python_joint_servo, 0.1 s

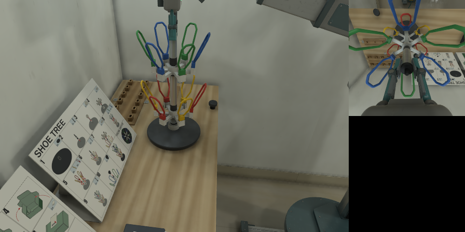R joints 5 105 152 152 0 -105 -8, 786 -67 434, 0 0 -100, -4 100 0, 26. Torso joints 705. Base. Camera 652 834 749, 12 -80 -59, -99 -14 -1
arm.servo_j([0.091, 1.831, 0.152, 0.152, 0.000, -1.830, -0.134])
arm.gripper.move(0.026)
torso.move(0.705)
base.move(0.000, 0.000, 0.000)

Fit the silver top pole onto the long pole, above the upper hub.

arm.servo_j([0.091, 1.824, 0.151, 0.151, -0.001, -1.822, -0.134])
arm.gripper.move(0.000)
